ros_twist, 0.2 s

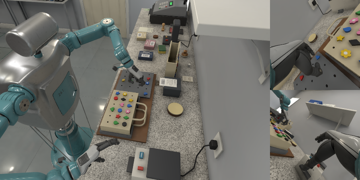R 490 -316 154, 58 52 -63, 45 45 77, 96, tips 15 -12 123, 21 106 124, 4 106 125. L 533 155 105, -2 -1 -100, -96 26 2, 20, tips 16 -22 106, 17 -71 108, 7 -43 74. Base. Camera 654 -612 859, -12 69 -72, 99 17 0

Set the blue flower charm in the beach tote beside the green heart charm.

right_twist: {linear: {x: 0.000, y: 0.000, z: 0.000}, angular: {x: 0.00, y: 0.00, z: 0.00}}
right_gripper: {position: 0.096}
right_thumb: {thumb_x: 0.000, thumb_y: 0.000, thumb_z: 0.000}
right_index: {index_x: 0.000, index_y: 0.000, index_z: 0.000}
right_middle: {middle_x: 0.000, middle_y: 0.000, middle_z: 0.000}
left_twist: {linear: {x: 0.088, y: 0.148, z: -0.016}, angular: {x: 0.02, y: -0.02, z: -0.72}}
left_gripper: {position: 0.020}
left_thumb: {thumb_x: 0.000, thumb_y: 0.000, thumb_z: 0.000}
left_index: {index_x: 0.000, index_y: 0.000, index_z: 0.000}
left_middle: {middle_x: 0.000, middle_y: 0.000, middle_z: 0.000}
cmd_vel: {linear: {x: 0.000, y: 0.000}, angular: {z: 0.00}}
